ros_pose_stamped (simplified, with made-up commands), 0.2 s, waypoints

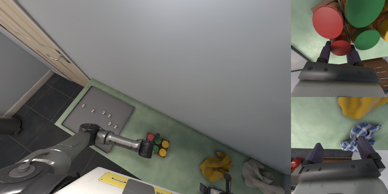R 50 -399 169, 0 0 -100, 0 -100 0, 94. L 163 -3 88, 0 0 -100, -66 -75 0, 46. Base. Head 15 69. Camera 214 15 883, 35 9 -93, 26 -97 0
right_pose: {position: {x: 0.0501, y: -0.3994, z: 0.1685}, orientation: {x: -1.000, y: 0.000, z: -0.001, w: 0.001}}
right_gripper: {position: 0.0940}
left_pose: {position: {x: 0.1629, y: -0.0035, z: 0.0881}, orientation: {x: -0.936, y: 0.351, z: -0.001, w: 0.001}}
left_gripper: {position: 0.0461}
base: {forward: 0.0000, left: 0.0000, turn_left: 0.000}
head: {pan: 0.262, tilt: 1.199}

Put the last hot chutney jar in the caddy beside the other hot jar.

right_pose: {position: {x: 0.0503, y: -0.3990, z: 0.1686}, orientation: {x: -1.000, y: 0.000, z: 0.000, w: 0.000}}
left_pose: {position: {x: 0.1643, y: -0.0010, z: 0.0781}, orientation: {x: -0.916, y: 0.400, z: 0.000, w: 0.004}}
left_gripper: {position: 0.0366}
base: {forward: 0.0002, left: 0.0001, turn_left: 0.000}
head: {pan: 0.277, tilt: 1.198}
